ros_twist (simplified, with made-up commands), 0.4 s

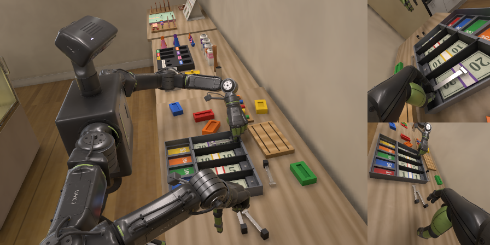R 350 -343 184, 1 0 -100, 63 78 0, 77, tips 15 1 124, 24 92 126, 6 93 125, -10 41 66, -22 39 59. L 498 187 37, 0 -3 -100, -1 100 -3, 4, tips 16 -33 124, 16 -59 125, 7 -45 62, -10 -43 56, -22 -42 51. Base. Camera 249 -911 847, 3 85 -53, 99 -12 -12

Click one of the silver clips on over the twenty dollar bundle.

right_twist: {linear: {x: -0.001, y: 0.000, z: 0.000}, angular: {x: 0.00, y: -0.01, z: 0.00}}
right_gripper: {position: 0.076}
right_thumb: {thumb_x: 0.000, thumb_y: 0.000, thumb_z: 0.000}
right_index: {index_x: 0.000, index_y: 0.000, index_z: 0.000}
right_middle: {middle_x: 0.000, middle_y: 0.000, middle_z: 0.000}
right_ring: {ring_x: 0.000, ring_y: 0.000, ring_z: 0.000}
right_little: {little_x: 0.000, little_y: 0.000, little_z: 0.000}
left_twist: {linear: {x: 0.000, y: 0.001, z: -0.016}, angular: {x: 0.00, y: -0.01, z: 0.01}}
left_gripper: {position: 0.000}
left_thumb: {thumb_x: 0.000, thumb_y: 0.000, thumb_z: 0.000}
left_index: {index_x: 0.000, index_y: 0.000, index_z: 0.000}
left_middle: {middle_x: 0.000, middle_y: 0.000, middle_z: 0.000}
left_ring: {ring_x: 0.000, ring_y: 0.000, ring_z: 0.000}
left_little: {little_x: 0.000, little_y: 0.000, little_z: 0.000}
cmd_vel: {linear: {x: 0.000, y: 0.000}, angular: {z: 0.000}}
